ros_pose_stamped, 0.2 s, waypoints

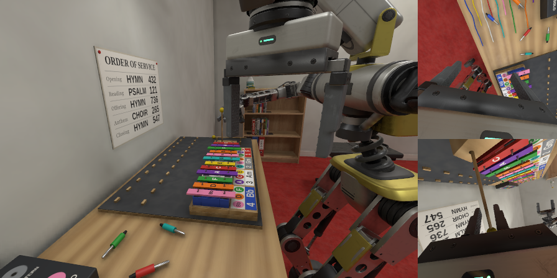R 426 -333 176, 62 70 -34, -75 67 0, 28. L 425 344 284, 0 0 -100, 70 -71 0, 110. Base. Camera 508 571 351, -1 -96 -29, -100 2 -3
right_pose: {position: {x: 0.4255, y: -0.3333, z: 0.1762}, orientation: {x: -0.335, y: 0.748, z: 0.235, w: 0.523}}
right_gripper: {position: 0.0277}
left_pose: {position: {x: 0.4252, y: 0.3436, z: 0.2841}, orientation: {x: 0.924, y: 0.381, z: -0.001, w: 0.001}}
left_gripper: {position: 0.1100}
base: {forward: 0.0000, left: 0.0000, turn_left: 0.000}

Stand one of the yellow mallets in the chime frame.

right_pose: {position: {x: 0.4299, y: -0.3342, z: 0.1762}, orientation: {x: -0.335, y: 0.747, z: 0.236, w: 0.523}}
right_gripper: {position: 0.0198}
left_pose: {position: {x: 0.4253, y: 0.3439, z: 0.2840}, orientation: {x: 0.924, y: 0.381, z: -0.001, w: 0.001}}
